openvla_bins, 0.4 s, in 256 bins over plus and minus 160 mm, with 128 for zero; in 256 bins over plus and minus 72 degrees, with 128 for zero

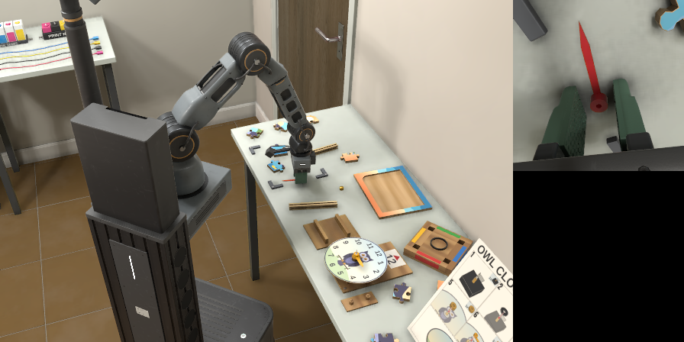R 145 18 2011, 3 79 61, -7 -61 79, 27. Base. Camera 1265, -3 -79 -61

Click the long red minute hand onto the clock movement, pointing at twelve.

128 128 128 128 128 128 1 128 128 128
